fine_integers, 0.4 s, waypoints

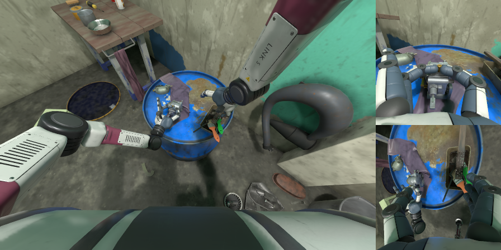R 671 -115 221, 46 16 -87, -41 -84 -36, 109, tips 0 -64 145, 23 63 147, 0 62 147, -23 62 147. L 755 87 89, 93 -38 0, -38 -93 0, 3, tips 0 13 129, 23 -90 140, 0 -8 130, -23 -90 140. Camera 328 0 666, 47 0 -88, 1 -100 0
67144,-11548,22132,-27063,7159,-6043,10889,0,-6409,14541,2303,6250,14696,0,6249,14696,-2303,6249,14696,75548,8657,8897,20126,-3898,20061,318,0,1274,12885,2303,-8964,13960,0,-814,13032,-2303,-8964,13959

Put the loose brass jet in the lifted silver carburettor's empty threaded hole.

67150,-11536,22137,-27063,7159,-6044,10947,0,-6442,14532,2303,6281,14690,0,6280,14690,-2303,6280,14690,75558,8658,8899,20124,-3896,20064,852,0,1586,12909,2303,-8947,13941,0,-1113,13057,-2303,-8943,13943
